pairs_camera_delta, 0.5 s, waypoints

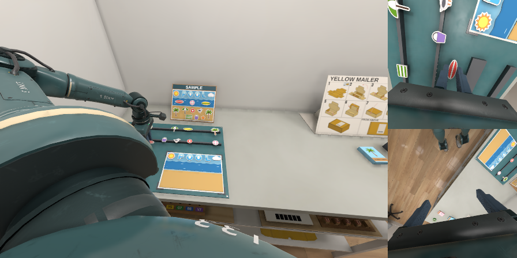R 328 -51 121, 0 74 67, -71 -47 52, 110. L -212 54 680, 0 74 67, -9 67 -74, 19. Base. Head 45 42. Camera 548, 0 -74 -67

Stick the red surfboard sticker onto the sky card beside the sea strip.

L: position x=+86 y=+48 z=-48 rotation rx=-0.2 ry=+0.1 rz=-0.1 grip=-2
